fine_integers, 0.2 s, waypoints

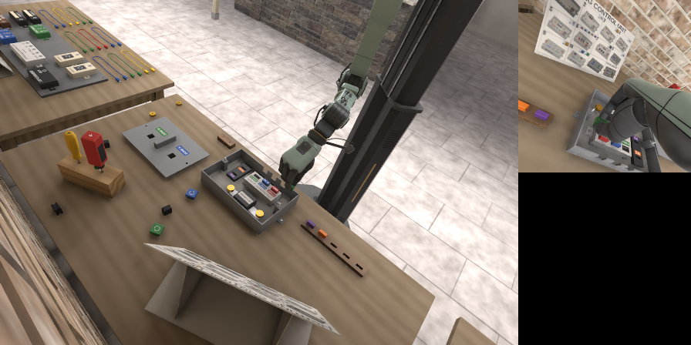R 336 419 122, 6 5 -100, 78 62 8, 1, tips 19 41 149, 23 68 150, 8 54 76, -13 52 67. Base. Camera 581 1076 835, -14 -69 -71, -99 2 17
33600,41940,12245,13600,27952,1067,80,1948,4099,14873,2267,6824,15002,821,5354,7575,-1349,5223,6716,0,0,0

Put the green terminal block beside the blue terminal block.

40747,34941,11232,13564,27898,1077,0,2125,5640,14418,2441,5476,14517,818,5303,7647,-1346,5138,6747,-20,-1,-2
